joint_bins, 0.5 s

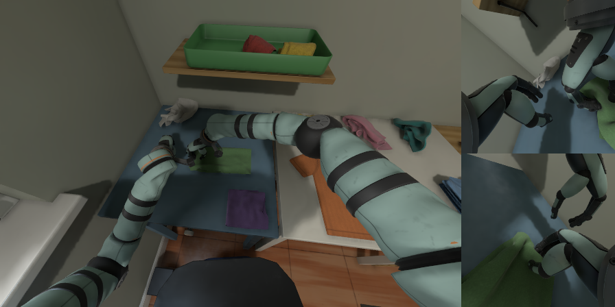R joints 95 17 -96 57 132 -40 -33, 557 106 750, 1 0 -100, 10 100 0, 13, tips 13 29 102, 18 53 103, 4 57 104. L joints 27 15 -16 118 11 -97 68, 555 193 814, 36 8 -93, -90 -24 -37, 34, tips 12 -16 104, 18 -63 106, 3 -63 105. Torso joints 173. Base. Head -3 41. Camera 189 -4 1278, 59 -4 -81, -5 -100 1

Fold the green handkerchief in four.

128 126 129 125 129 127 127 109 128 122 129 128 131 129 128 129 129 128 128 128 127 128 128 128 110 128 128 128 128 128 128 128 128 128 128 128 128 128 128 128
